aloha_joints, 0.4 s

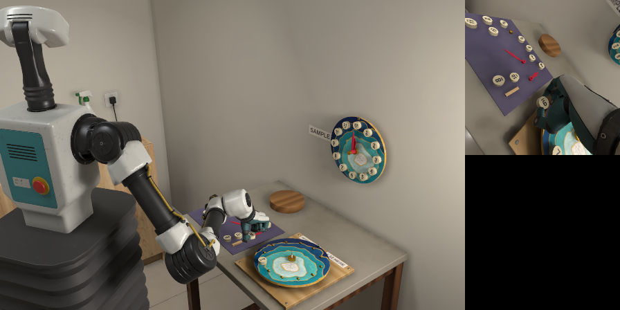R joints -19 39 110 17 -54 32, 370 -409 860, 0 0 -100, 97 -22 0, 12, tips 17 28 106, 17 65 108, 7 45 63, -10 42 56, -22 42 51. Torso joints 440. Base. Camera -821 -797 1729, 85 32 -41, 34 -94 -4
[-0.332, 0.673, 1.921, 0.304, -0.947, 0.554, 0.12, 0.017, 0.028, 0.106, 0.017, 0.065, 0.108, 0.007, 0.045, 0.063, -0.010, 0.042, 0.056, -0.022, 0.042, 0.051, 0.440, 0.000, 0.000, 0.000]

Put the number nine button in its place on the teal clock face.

[-0.341, 0.986, 1.816, 1.048, -0.737, -0.206, 0.00, 0.018, 0.039, 0.102, 0.020, 0.053, 0.103, 0.007, 0.045, 0.063, -0.010, 0.044, 0.055, -0.021, 0.041, 0.052, 0.440, 0.000, 0.000, 0.000]
